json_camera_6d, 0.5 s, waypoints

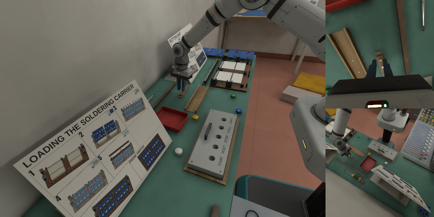R 104 -113 985, 6 79 61, -78 -34 52, 18. Base. Camera 1370, -6 -79 -61
{"arm": {"position": [0.104, -0.113, 0.985], "rotation": [-0.617, 0.507, -0.602, -0.785, -0.338, 0.520], "gripper": 0.018}, "base": [0.000, 0.000, 0.000]}

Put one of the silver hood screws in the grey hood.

{"arm": {"position": [0.105, -0.099, 1.001], "rotation": [-0.617, 0.507, -0.602, -0.785, -0.338, 0.520], "gripper": 0.018}, "base": [0.000, 0.000, 0.000]}
